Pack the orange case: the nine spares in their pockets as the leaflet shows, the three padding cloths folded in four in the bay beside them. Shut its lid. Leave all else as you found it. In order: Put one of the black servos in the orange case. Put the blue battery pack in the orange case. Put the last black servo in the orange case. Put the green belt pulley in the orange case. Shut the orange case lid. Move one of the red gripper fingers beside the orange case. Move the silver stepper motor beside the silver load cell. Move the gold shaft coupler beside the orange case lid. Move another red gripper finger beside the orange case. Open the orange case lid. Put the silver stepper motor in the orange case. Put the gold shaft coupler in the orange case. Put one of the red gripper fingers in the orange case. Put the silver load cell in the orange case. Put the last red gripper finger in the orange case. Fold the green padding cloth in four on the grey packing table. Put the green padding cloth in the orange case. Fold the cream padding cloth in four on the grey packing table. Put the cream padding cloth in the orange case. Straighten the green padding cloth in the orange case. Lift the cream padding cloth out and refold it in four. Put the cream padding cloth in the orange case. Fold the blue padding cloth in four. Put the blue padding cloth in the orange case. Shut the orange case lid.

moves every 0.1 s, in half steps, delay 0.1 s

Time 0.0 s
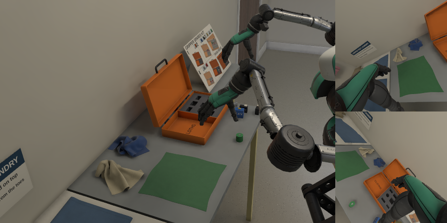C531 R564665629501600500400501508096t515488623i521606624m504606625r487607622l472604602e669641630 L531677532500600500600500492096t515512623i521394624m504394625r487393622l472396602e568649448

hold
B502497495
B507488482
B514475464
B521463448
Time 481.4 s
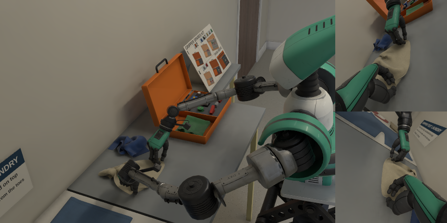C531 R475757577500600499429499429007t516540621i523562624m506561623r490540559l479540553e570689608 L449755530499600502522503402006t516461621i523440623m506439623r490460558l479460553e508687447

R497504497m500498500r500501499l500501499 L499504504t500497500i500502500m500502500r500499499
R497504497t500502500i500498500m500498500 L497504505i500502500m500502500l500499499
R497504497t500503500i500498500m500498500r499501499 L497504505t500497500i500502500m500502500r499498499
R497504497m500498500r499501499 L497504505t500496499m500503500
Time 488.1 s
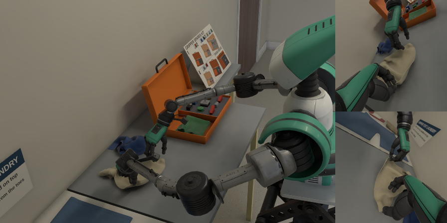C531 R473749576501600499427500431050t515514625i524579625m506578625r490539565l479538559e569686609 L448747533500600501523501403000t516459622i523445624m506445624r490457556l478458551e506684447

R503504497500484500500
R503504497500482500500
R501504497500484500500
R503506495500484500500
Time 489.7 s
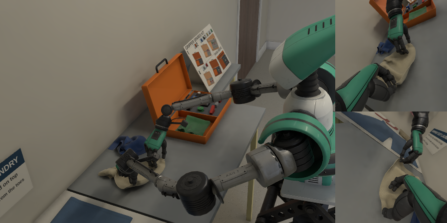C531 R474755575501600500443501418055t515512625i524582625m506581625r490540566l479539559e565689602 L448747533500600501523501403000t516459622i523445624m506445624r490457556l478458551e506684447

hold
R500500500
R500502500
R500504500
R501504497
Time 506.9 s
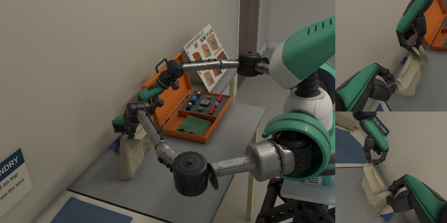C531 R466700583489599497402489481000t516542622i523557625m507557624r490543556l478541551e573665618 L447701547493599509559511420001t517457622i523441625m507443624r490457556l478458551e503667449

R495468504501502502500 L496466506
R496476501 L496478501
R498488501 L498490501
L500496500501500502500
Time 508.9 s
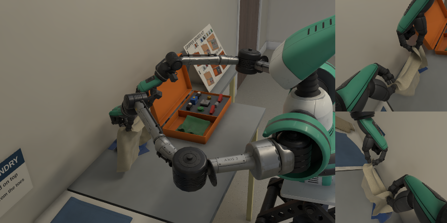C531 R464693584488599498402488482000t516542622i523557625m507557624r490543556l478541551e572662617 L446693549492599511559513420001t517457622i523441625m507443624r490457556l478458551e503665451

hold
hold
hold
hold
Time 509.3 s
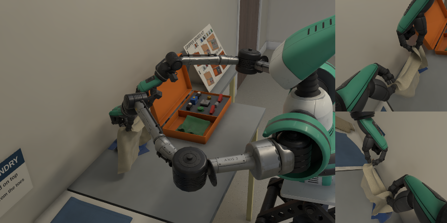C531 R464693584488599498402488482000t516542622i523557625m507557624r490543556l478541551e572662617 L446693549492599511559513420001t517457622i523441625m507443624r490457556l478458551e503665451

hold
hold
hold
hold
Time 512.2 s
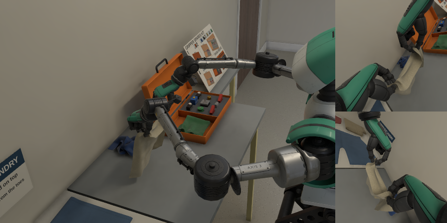C531 R482697577490600497404490473000t516542622i523557625m507557624r490543556l478541551e589664610 L464696541494599509559511420001t517457622i523441625m507443624r490457556l478458551e517666442

R521524495502488495500 L523524494
R525528491501492496500 L525526491497500497500
R528530488499494498500 L528528488
R528530488501496497500 L529528486
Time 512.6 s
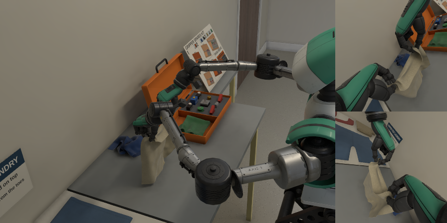C531 R486702575494600497407493465000t516542622i523557625m507557624r490543556l478541551e591667611 L468701539495600507559508420001t517457622i523441625m507443624r490457556l478458551e517667440

R527528486 L529530486497500499500
R527530486501498497500 L527530486
R529532486501496497500 L528530488497500499500
R529530486501496496500 L530532488499500496500
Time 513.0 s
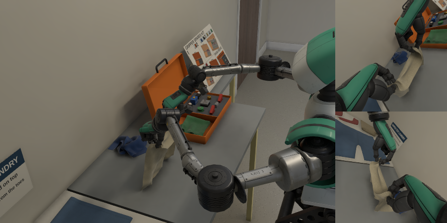C531 R492708572495600498407495463000t516542622i523557625m507557624r490543556l478541551e594670614 L474707537496600505559507420001t517457622i523441625m507443624r490457556l478458551e519669435

R531530485e517504511 L531530487497500497500
R533532484501498496500 L533532484497502497500
R535532484 L535530484497502497500
R536532483501498496500 L536530483497502497500e508502480
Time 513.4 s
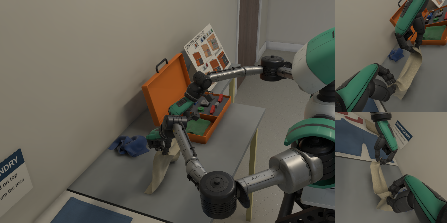C531 R498714569497600498408497461000t516542622i523557625m507557624r490543556l478541551e598671616 L480713534498600504559504420001t517457622i523441625m507443624r490457556l478458551e520672431

R536532483502498495500 L536532483495502498500e508500480
R536532483502498495500 L536532483495502498500
R536534483502498495500 L536534483495502498500
R536532483502498495500 L538534482496502495500
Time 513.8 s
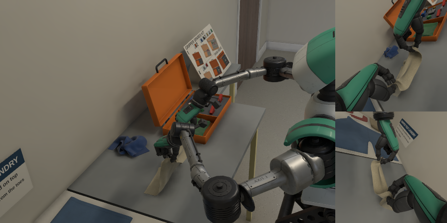C531 R506721566500600500409500460000t516542622i523557625m507557624r490543556l478541551e601673617 L487720530499600501558501419001t517458622i523441625m507443624r490457556l478458551e522672427

R536532483502498495500 L538532482496502495500
R538534482502498495500 L538532482
R535532484502498495500 L535530484495500498500
R521518488 L522520490
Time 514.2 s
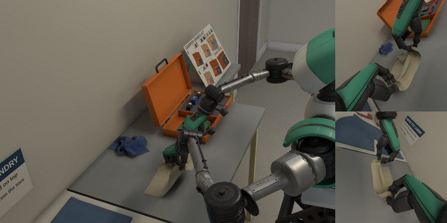C531 R513728562504600501409504459001t516542622i523557625m507557624r490543556l478541551e604675619 L495726527502600499557498418001t517458622i523441625m507443624r490457556l478458551e524674424

R509506495
hold
L500498500
hold
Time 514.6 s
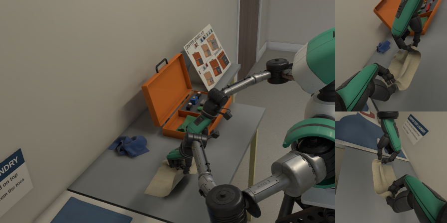C531 R516730561505600502409505458001t516542622i523557625m507557624r490543556l478541551e605676619 L498729525502600497557496418001t517458622i523441625m507443624r490457556l478458551e524675423

hold
R513512494499498498500 L514510493499502498500
R527522486501498496500 L527522486497504499500
R538526482502498495500 L538526482495504498500
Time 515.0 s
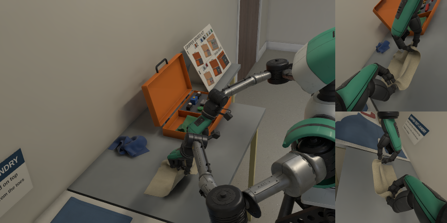C531 R518732560506600502410506457001t516542622i523557625m507557624r490543556l478541551e605676619 L500730525503600496557495418001t517458622i523441625m507443624r490457556l478458551e524675422

R540518482504498494500 L540520482494502496500
R540518482504498494500e506498504 L542516481494502496500
R540516480504498492500e503496503 L540516482494502496500e505496490
R540516480504498492500 L540516482492502494500
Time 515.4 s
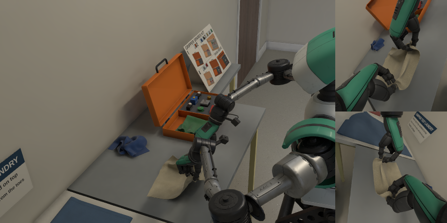C531 R526736556510599504411511456001t516542622i523557625m507557624r490543556l478541551e607677620 L508735521505600493555491417001t517458622i523441625m507443624r490457556l478458551e526676420

R540514480504498492500 L540514482492502494500
R540516482504498492500 L542516481492502494500
R540514482504498492500 L540514482494502496500
R538512481504498492500 L536512483494504496500
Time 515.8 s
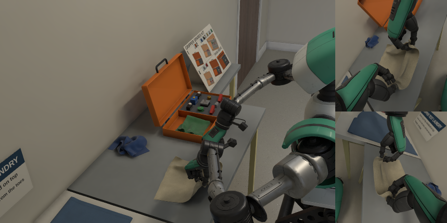C531 R534739553515599507412516455001t516542622i523557625m507557624r490543556l478541551e608678620 L516738517508599487553485417001t517458622i523441625m507443624r490457556l478458551e527676418

R535512484504498492500 L535510484494504496500
R533510484502500493500 L533508486494504496500
R533508484502500495500 L531508485494504496500
R531508485502500495500 L531508485494504496500
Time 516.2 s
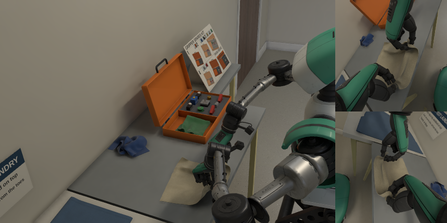C531 R541741549519598509413521455001t516542622i523557625m507557624r490543556l478541551e608679620 L523740514511598483551480416001t517458622i523441625m507443624r490457556l478458551e528677416

R531508485502500495500 L531508485495504498500
R529508486502500495500 L531508487495504498500
R527510486502500495500 L528510488495502498500
R520514491e497500499 L520514491497502499500
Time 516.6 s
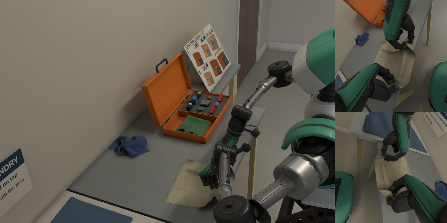C531 R547743546522597511414525456001t516542622i523557625m507557624r490543556l478541551e608680620 L529742511512597480548476416001t517458622i523441625m507443624r490457556l478458551e529677415

R513518494 L513518494
R506520498499500503500 L506520498503502501500
R502522499 L502522499503500501500
R499522503498500505500 L500522500503500503500
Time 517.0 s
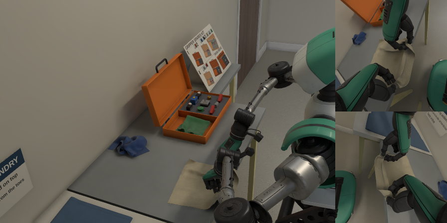C531 R549746545522597511414525456001t516542622i523557625m507557624r490543556l478541551e608681620 L531745509512597480547477415001t517458622i523441625m507443624r490457556l478458551e530679414

R499520503498500505500 L500520500505500502500
R501516502 L498516501
R500510500499500503500 L498510501
hold
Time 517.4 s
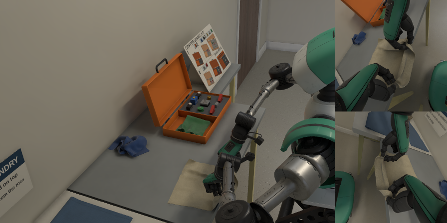C531 R549750545520597509413522455001t516542622i523557625m507557624r490543556l478541551e610683620 L531749510510598482548479415001t517458622i523441625m507443624r490457556l478458551e531680414

hold
hold
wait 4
R498502501 L500502500503498501500
R498506501499500503500 L498506501503498503500
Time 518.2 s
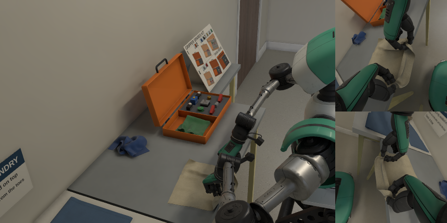C531 R549751545520598509413522455001t516542622i523557625m507557624r490543556l478541551e610683620 L531750510510598482548479415001t517458622i523441625m507443624r490457556l478458551e530680414

R497510503498500505500 L497510499506496504500
R498512505496500508500 L496512499508496504500
R494512506496500508500 L492512503508496504500
R489510506496500508500 L489510504508496504500
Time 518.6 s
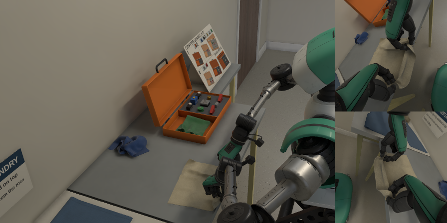C531 R548753546516598507413518455001t516542622i523557625m507557624r490543556l478541551e612684620 L530752510508599487550484415001t517458622i523441625m507443624r490457556l478458551e532681412

R484506508498500507500 L486506507506498504500
R482502510498500505500 L482502508503498503500
R481500511 L478500510503500503500
R479500512497500503500 L478500510503500503500e494494506
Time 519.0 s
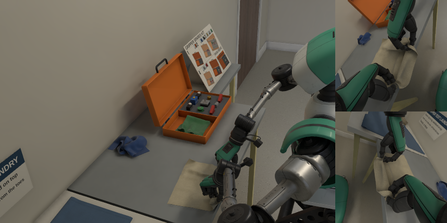C531 R545754547512599506412513454001t516542622i523557625m507557624r490543556l478541551e614685620 L527753512506599490552488416001t517458622i523441625m507443624r490457556l478458551e532682412

R477500508498500505500 L478500510503500503500
R478500510 L478500510503500503500
R480500509499500504500 L478500510504500501500
R479500512 L480500509504500501500
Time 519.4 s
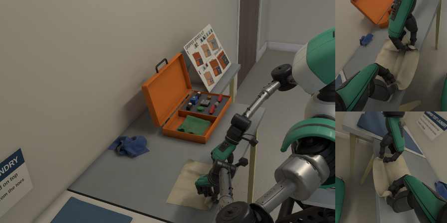C531 R541754549510599504412511454001t516542622i523557625m507557624r490543556l478541551e613685620 L522753514504600492552491415001t517458622i523441625m507443624r490457556l478458551e531681414

R479500512497500503500 L478500510503500503500
R478500510497500503500 L480500509503500503500
R481500511 L480500509
R484500508499500504500 L482502508503500501500
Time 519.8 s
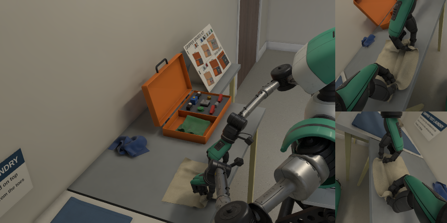C531 R536754552507600503411508454001t516542622i523557625m507557624r490543556l478541551e613685620 L518753516503600495552494415001t517458622i523441625m507443624r490457556l478458551e530682415

R486500507 L486500507503500501500
R491500505 L491500503503500501500
R494500502
L498500501
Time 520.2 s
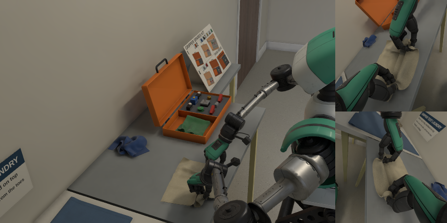C531 R534755553506600503411506454001t516542622i523557625m507557624r490543556l478541551e612685620 L515753517503600496552495415001t517458622i523441625m507443624r490457556l478458551e530682416

R500500500
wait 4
R503500501t500504498i499498499m499499499r500499502l500500501 L501500497t500497499i499501499m499500500r500501502l500500501
Rt499489502i500509501m500509501r500498506l500499503 L502500495t499511501i500492500m500490501r500504504l501501503
R505500502t499479502i500517501m500517501r500499506l501498507 L504500494t498522503i500485501m500483502r500502508l501502507
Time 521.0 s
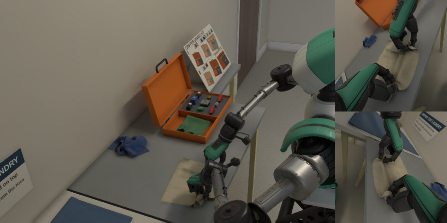C531 R534755553506600503411506454001t516542622i523557625m506557624r490543556l478541551e612685620 L515753517503600496552495415001t517458622i523441625m506443624r490457556l478458551e530682415

R507498502t499477502i501517501m500517501r500498508l501498505 L504498494t499524502i501485501m500484501r500501505l500502505
R508498504t500485501r500499505 L504498494t499516502r500500503l500501503
R506500504m500504500l500500502 L502500495t500507500r500500502l500500502
R505500502 L502500495r500500502
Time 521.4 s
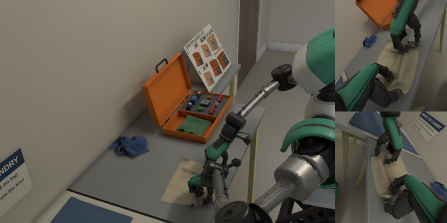C531 R535755553506600503411506454039t515520624i524574626m506574625r490540565l479539557e613685620 L516753516503600496552495415039t515480624i524426625m506426625r490459563l478461557e531682414

R507500502r500500501l500500502e503492503 L504500494r500500502
R507498502 L504500494r500500502l500500501
R506498504 L504500494
R505500502 L504500494
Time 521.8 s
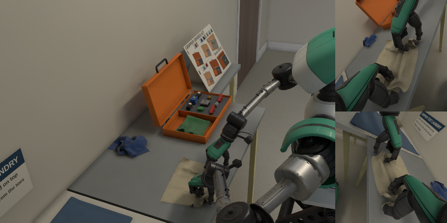C531 R536755554506600503411506454042t515518625i524575626m506575625r490540566l478539559e614684621 L517753515503600496552495415042t515482624i524425625m506425625r490460565l478461559e531681413

R508500504 L504498494l501500501
R508500504 L504500492
R508500504 L506500492
R510500503 L507500489
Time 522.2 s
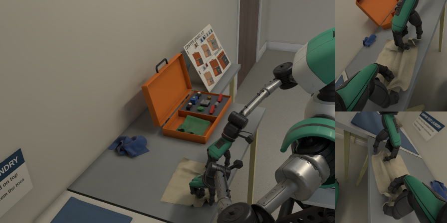C531 R537755555506600503411506454042t515518625i524575626m506575625r490540566l478539559e616683621 L517753513503600496552495415042t515482624i524425625m506425625r490460566l479461560e532681412

R513498506 L509498489
R515498507 L508498487
R516498509 L510498486
R515498507 L508498487
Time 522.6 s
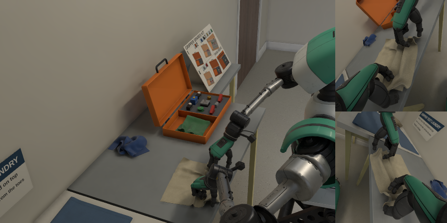C531 R539754556506600503411506454042t515518625i524575626m506575625r490540566l478539559e618683622 L519753511502600496552495415042t515482624i524425625m506425625r490460566l479461560e533680410

R513492506 L509492489
R510486505 L507484491
R506476504 L504476494
R505470502 L501470496
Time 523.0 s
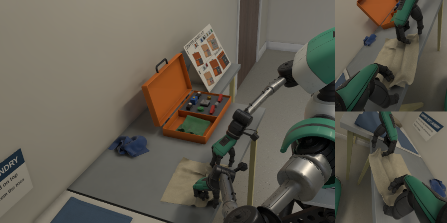C531 R542753557506600503411506454042t515518625i524575626m506575625r490540566l478539559e621682623 L521752509502600496552495415042t515482624i524425625m506425625r490460566l479461560e535679408

R503466501 L501466497
R502468499 L501468497
R500474500 L502474499
R500482500 L500484500
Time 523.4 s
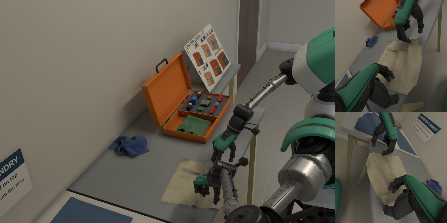C531 R543747558506600503411506454042t515518625i524575626m506575625r490540566l478539559e622680624 L521746508502600496552496415042t515482624i524425625m506425625r490460566l479461560e536677406

L500492500
hold
L500498500
hold
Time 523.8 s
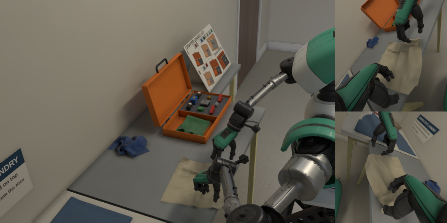C531 R543745558506600503411506454042t515518625i524575626m506575625r490540566l478539559e623679624 L521743508503600496552495415042t515482624i524425625m506425625r490460566l479461560e536676406

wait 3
R503500503t500504500i500495500m500496500 L496500508t500496500i500504500m500503500
R506500506t500506500i500494500m500495500 L490498520500502500500t500495500i500505500m500505500
R508500510499500498500i500494500 L481496536497504499500i500505500
R509502514501500497500t500505500i500496500m500495500 L473496550497506499500t500496500i500505500m500505500e462506549
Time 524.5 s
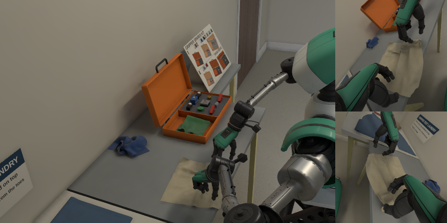C531 R543745558506600503411506454034t515523625i524571626m506571625r490540566l478539559e623679625 L520743511503600496552495414035t515478624i524429625m506428625r490460566l479461560e535677407

R510504518501500496500m500499500 L469496557497508499500t500496500
R513504519501500496500t500509498i499495499m500496499r500500498l501500499 L468496560497508499500t500498500i500501500m500501500
R513502519501500497500t500502500i500498500m500499500r500500499l501500500 L467496562496508499500t500492498i499504499m500503499r500500498l500500498
R514502516503500497500t500499500i500501500r500500501 L467496564497508499500t500499500i500501500m500501500r500500499l500501500
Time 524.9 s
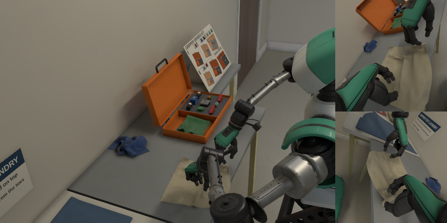C531 R546745562508600503412509454023t515529624i523566625m506568625r490540565l479539559e626678625 L513743522504600493547492412028t515475624i524432625m506432625r490460566l479461560e527678418

R514504516i500502501r500500501l500500501 L469496564497508499500t500494498i500503499m500503499r500500499l500500499
R512504515501500497500i500501500 L471496563497508499500t500503501i500499501m500500501r500500501l500500501
R508504512 L476500564498508501500t500502501
R505506507 L482502563500506500500m500499501
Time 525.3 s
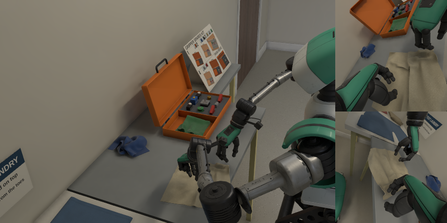C531 R548746565510599504412511455026t515526624i523567626m506568625r490540566l479539559e629677626 L507742535505599491542490410023t515471623i524434625m506434625r490460566l479461559e521680432

R503508503499500498500 L486504564500506500500
R501508502 L488506563500506500500e488502563
R500508500 L491506565501506502500
R500510500e496498499 L493508564503506501500
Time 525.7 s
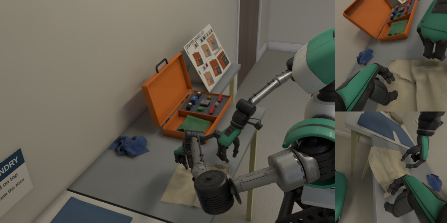C531 R549748566511599504412512455026t515526624i524567625m506568625r490540566l479539559e630677626 L505743548505599490538489408026t515474625i523433626m506433625r490460566l479461560e519681445

R500510500 L493508560503506501500
R500508500 L492510551501506502500
R502510499 L494514538
R500512500 L497518527
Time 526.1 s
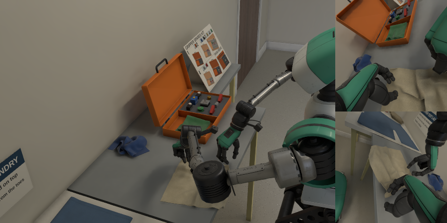C531 R549750566511599504412512455026t515526624i524567625m506568625r490540566l479539559e629677626 L503745560504599490534489406026t515474625i523433626m506433625r490460566l479461560e518682457

R499512498 L496520514
R499512498 L498520507
R500512500 L498520505
R500512500 L498520505
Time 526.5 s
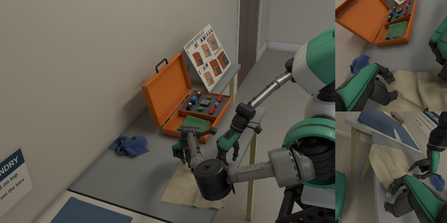C531 R549752566511599504412512454026t515526624i524567625m506568625r490540566l479539559e629678626 L503750562503599490533489406026t515474625i523433626m506433625r490460566l479461560e519684461

R500510500 L499516503
R500506500 L501510502
hold
R502500499
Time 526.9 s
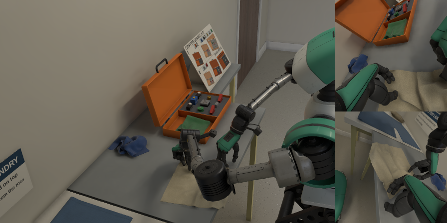C531 R549754566511599504412512455026t515526624i524567625m506568625r490540566l479539559e629679625 L502753563503599490534490406026t515474625i523433626m506433625r490460566l479461560e520686463

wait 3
R500500500
R500502500
L500500500
R500504500
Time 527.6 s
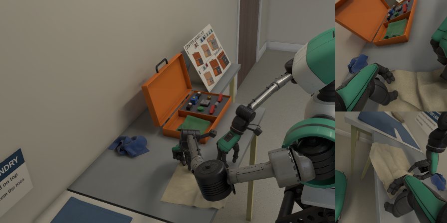C531 R549755566511599504412512455026t515526624i524567625m506568625r490540566l479539559e629679625 L502753563503599490534490406026t515474625i523433626m506433625r490460566l479461560e520686463

R500504500
R502504499
hold
hold
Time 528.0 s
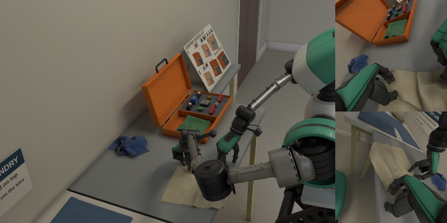C531 R549755566511599504412511454026t515526624i524567625m506568625r490540566l479539559e629680625 L502753563503599490534490406026t515474625i523433626m506433625r490460566l479461560e520686463

R500502500i500501500
hold
Rm500499500
hold
L499500503
R500504500m500500501 L498500507
Ri501502501 L498500511
L496500514
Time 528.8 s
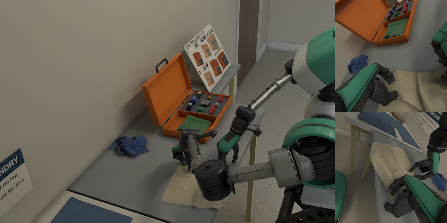C531 R549755566511599504412511454025t515526624i523566625m506567625r490540566l479539559e629680625 L502753564503599490534490406026t515474625i523433626m506433625r490460566l479461560e520686463

R503502501m500501501 L495500517
Rm500502500 L495500517502502499500
L497500516
Ri500502500 L496500514
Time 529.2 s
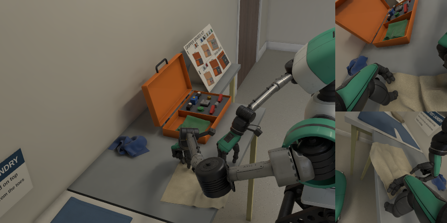C531 R549755566510599504412511454026t515526624i524567626m506567626r490540566l479539559e629680625 L501753567503599490533490406026t515474625i523433626m506433625r490460566l479461560e521687467

L497500516
L495500517
L495500517
Ri500502501 L497500516499500498500
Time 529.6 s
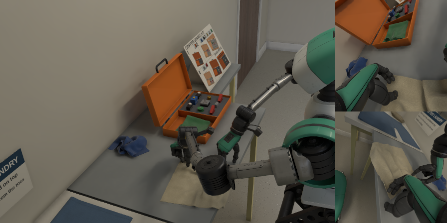C531 R549755566511599504412511455026t515526624i524567625m506568625r490540566l479539559e629680625 L501753570504600491533490406026t515474625i523433626m506433625r490460566l479461560e521687470

L496500512
L499498509500500500500
L498500505
hold
